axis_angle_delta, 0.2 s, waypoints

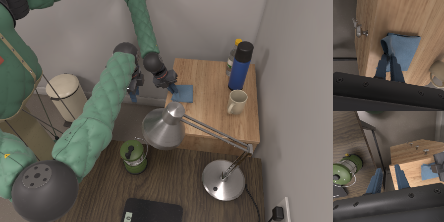R 599 48 973, 0 -1 -100, 0 100 -1, 30. L 725 253 786, 45 2 -89, 89 4 45, 10. Camera 863 -567 1736, -13 58 -80, 99 16 -5

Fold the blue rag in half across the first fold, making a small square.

right position: 0.0 0.0 0.0
left position: 0.0 0.0 0.0; rotation: 0.01 -1.00 0.02 0.4; gripper: 2.4
